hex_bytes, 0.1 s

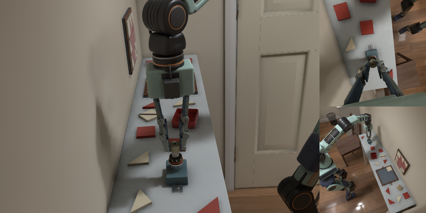R -2 417 665, 0 100 0, 100 0 5, 24. Base. Camera 518, -4 44 90, 100 8 0

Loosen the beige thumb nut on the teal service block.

8008008007FE801593FF2800800800
